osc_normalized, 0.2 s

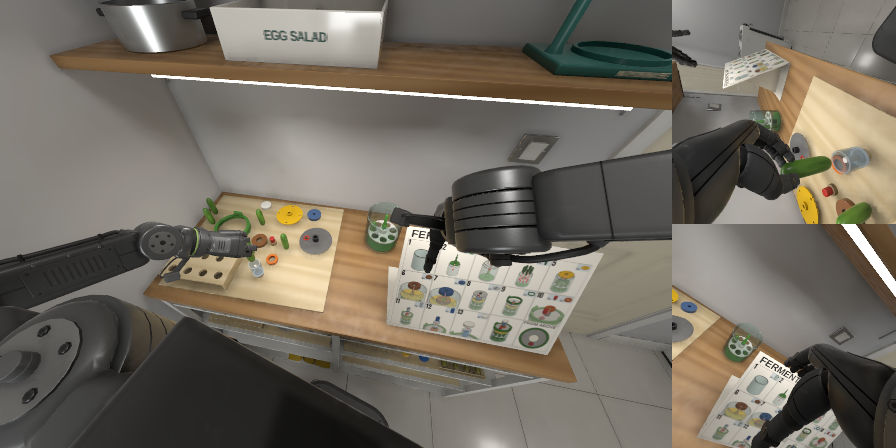R 402 -29 1217, 0 0 -100, 100 0 0, 81, tips 13 -10 103, 18 89 104, 3 90 105, -11 90 102, -24 88 86. L 334 398 1040, 55 25 -80, -32 94 7, 13, tips 13 -26 104, 20 -51 105, 6 -53 105, -8 -35 50, -18 -34 46. Base. Head 24 49. Camera 123 34 1538, 59 26 -76, 41 -91 0

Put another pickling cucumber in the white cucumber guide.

[0.000, 0.000, 0.000, 0.000, 0.000, 0.000, -1.00, 0.000, 0.000, 0.000, 0.000, 0.000, 0.000, 0.000, 0.000, 0.000, 0.000, 0.000, 0.000, 0.000, 0.000, 0.000, 0.205, -0.180, 0.110, -0.015, 0.004, 0.013, 1.00, 0.000, 0.000, 0.000, 0.000, 0.000, 0.000, 0.000, 0.000, 0.000, 0.000, 0.000, 0.000, 0.000, 0.000, 0.000, 0.000, 0.000, 0.000, 0.000, 0.000]
